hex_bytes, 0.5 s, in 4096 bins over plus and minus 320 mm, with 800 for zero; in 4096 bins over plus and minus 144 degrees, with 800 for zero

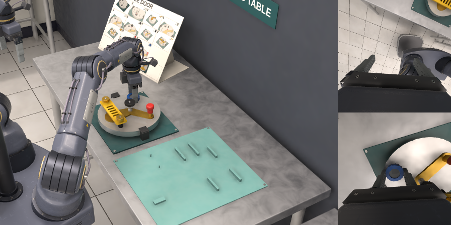R -133 1120 1600, 1 100 0, 32 0 -95, 48. L -538 863 1497, 0 100 0, 70 0 -72, 110. Base. Camera 1172, 0 60 80, 100 -1 0

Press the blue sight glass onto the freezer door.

7FD8078117FF80280270D7FD8017FF800800800000800800800
